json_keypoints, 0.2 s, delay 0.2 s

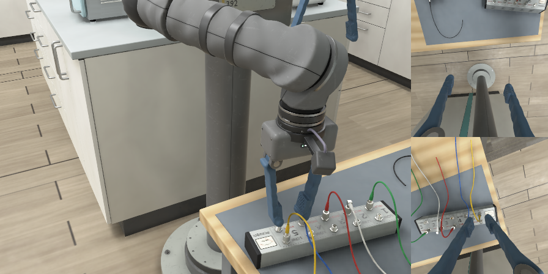R 703 -270 100, 0 0 -100, -16 -99 0, 28. L 416 2 262, 0 0 -100, -24 -97 0, 124. Camera 1103 -607 546, -77 37 -52, 43 90 -1
{"right": {"points": [702.2, -270.2, 219.7, 706.3, -246.1, 99.8, 698.7, -293.9, 99.7]}, "left": {"points": [416.1, 2.3, 382.1, 398.8, -67.8, 262.2, 433.2, 72.1, 261.9]}}

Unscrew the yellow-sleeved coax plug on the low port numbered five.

{"right": {"points": [704.1, -270.5, 180.8, 715.5, -253.6, 60.8, 693.1, -287.2, 60.7]}}
